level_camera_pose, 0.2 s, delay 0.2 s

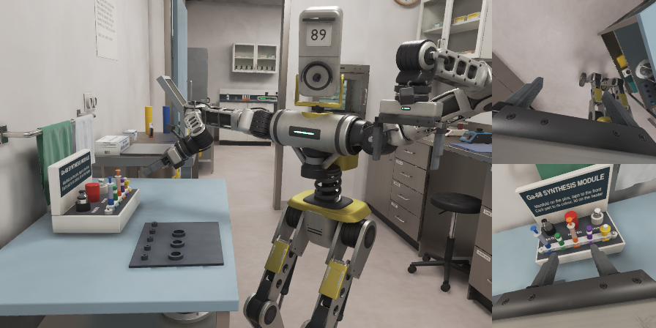R -315 298 1248, -84 53 -6, -7 0 100, 60. L 338 149 789, 0 100 0, -74 0 68, 110. Base. Camera 1268, 1 21 98, 100 -3 0
R421574562416553494493500600060 L584537447500600500426500568110 B500500500

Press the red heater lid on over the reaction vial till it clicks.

done
